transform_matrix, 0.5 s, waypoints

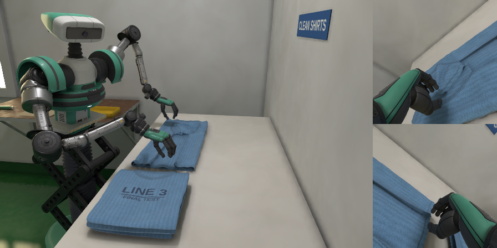R 507 -16 66, 27 7 -96, 93 24 28, 23, tips 15 28 124, 21 66 125, 4 66 125, -12 66 122, -28 68 109. L 294 450 72, 20 7 -98, -93 -30 -21, 23, tips 15 -28 124, 21 -66 125, 4 -66 125, -13 -66 122, -27 -68 109. Base. Camera 1028 -1014 589, -37 87 -32, 92 40 0
right matrix: -0.252 0.929 0.270 0.507 0.968 0.242 0.072 -0.016 0.002 0.279 -0.960 0.066; gripper: 0.023; thumb: 0.015 0.028 0.124; index: 0.021 0.066 0.125; middle: 0.004 0.066 0.125; ring: -0.012 0.066 0.122; little: -0.028 0.068 0.109
left matrix: 0.312 -0.929 0.198 0.294 -0.950 -0.304 0.069 0.450 -0.004 -0.210 -0.978 0.072; gripper: 0.023; thumb: 0.015 -0.028 0.124; index: 0.021 -0.066 0.125; middle: 0.004 -0.066 0.125; ring: -0.013 -0.066 0.122; little: -0.027 -0.068 0.109
base: 0.000 0.000 0.000

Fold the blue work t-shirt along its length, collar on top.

right matrix: -0.252 0.953 0.167 0.502 0.968 0.248 0.045 -0.017 0.002 0.173 -0.985 0.094; thumb: 0.015 0.027 0.125; middle: 0.004 0.066 0.126; ring: -0.013 0.066 0.121; little: -0.028 0.069 0.109
left matrix: 0.255 -0.959 0.125 0.288 -0.967 -0.254 0.026 0.448 0.007 -0.127 -0.992 0.096; index: 0.021 -0.065 0.125; ring: -0.012 -0.066 0.121
